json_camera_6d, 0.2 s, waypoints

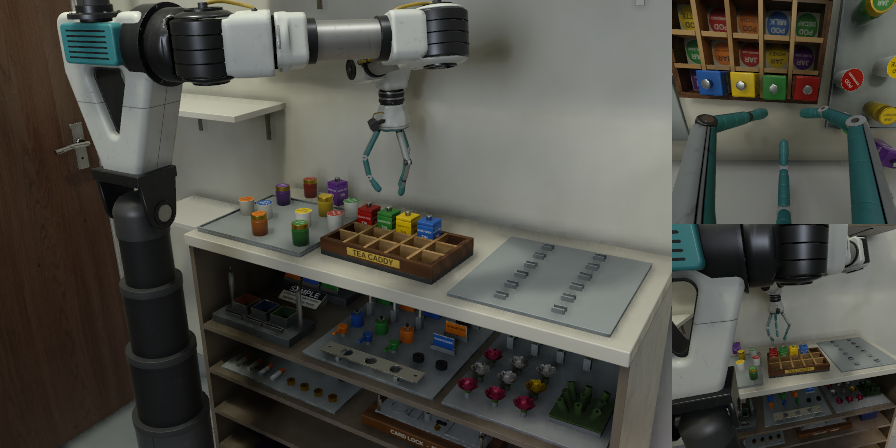R 139 -90 1570, 5 93 37, -42 -31 85, 57, tips 0 -35 199, 30 17 199, -30 17 199. Base. Camera 604, -4 -93 -36
{"arm": {"position": [0.139, -0.090, 1.570], "rotation": [-0.908, 0.198, -0.371, -0.417, -0.312, 0.854], "gripper": 0.057, "thumb": [0.000, -0.035, 0.199], "index": [0.030, 0.017, 0.199], "middle": [-0.030, 0.017, 0.199]}, "base": [0.000, 0.000, 0.000]}

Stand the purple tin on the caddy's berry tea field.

{"arm": {"position": [0.121, -0.100, 1.597], "rotation": [-0.973, 0.128, -0.193, -0.227, -0.351, 0.909], "gripper": 0.057, "thumb": [0.000, -0.035, 0.199], "index": [0.030, 0.018, 0.199], "middle": [-0.031, 0.017, 0.199]}, "base": [0.000, 0.000, 0.000]}
